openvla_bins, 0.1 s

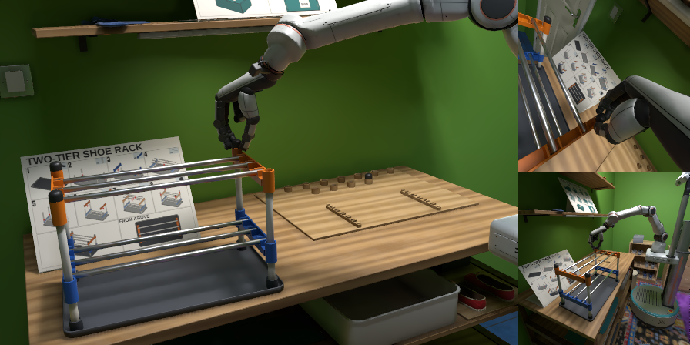R -52 -75 1321, 0 93 36, -81 -21 54, 17, tips 22 46 176, 34 86 178, 9 82 178, -14 61 80, -31 60 72. Base. Camera 602, -4 -96 -29

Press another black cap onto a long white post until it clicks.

128 132 129 128 128 128 0 129 136 124 127 123 126 127 124 126 128 128 127 128 128 127 128 128 128
